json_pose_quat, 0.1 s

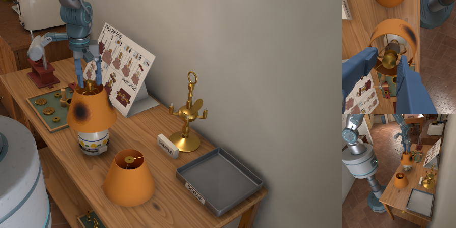R 502 186 299, 0 -1 -100, -81 58 0, 42. Base. Camera -142 -660 948, 65 47 -59, 62 -78 7
{"arm": {"position": [0.502, 0.186, 0.299], "rotation": [0.003, 0.456, -0.890, 0.003], "gripper": 0.042}, "base": [0.000, 0.000, 0.000]}

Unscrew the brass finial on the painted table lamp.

{"arm": {"position": [0.509, 0.191, 0.300], "rotation": [0.001, 0.219, -0.976, -0.001]}}
